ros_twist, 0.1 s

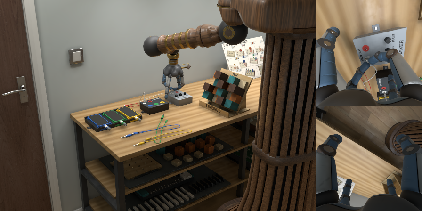R 412 -497 283, 0 0 -100, 0 100 0, 195, tips 0 -110 179, 109 0 179, 0 109 179, -109 0 179. L 756 223 64, -1 0 -100, -71 -70 0, 2, tips 0 10 161, 115 0 177, 0 -12 161, -116 0 177. Base. Camera -1331 1165 938, 85 -34 -39, -38 -93 -1

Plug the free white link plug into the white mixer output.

right_twist: {linear: {x: 0.000, y: 0.000, z: 0.000}, angular: {x: 0.00, y: 0.00, z: 0.00}}
right_gripper: {position: 0.195}
right_thumb: {thumb_x: 0.000, thumb_y: 0.000, thumb_z: 0.000}
right_index: {index_x: 0.000, index_y: 0.000, index_z: 0.000}
right_middle: {middle_x: 0.000, middle_y: 0.000, middle_z: 0.000}
right_ring: {ring_x: 0.000, ring_y: 0.000, ring_z: 0.000}
left_twist: {linear: {x: 0.042, y: -0.011, z: -0.006}, angular: {x: -0.03, y: -0.07, z: -0.92}}
left_gripper: {position: 0.000}
left_thumb: {thumb_x: 0.000, thumb_y: 0.000, thumb_z: 0.000}
left_index: {index_x: 0.000, index_y: 0.000, index_z: 0.000}
left_middle: {middle_x: 0.000, middle_y: 0.000, middle_z: 0.000}
left_ring: {ring_x: 0.000, ring_y: 0.000, ring_z: 0.000}
cmd_vel: {linear: {x: 0.000, y: 0.000}, angular: {z: 0.00}}
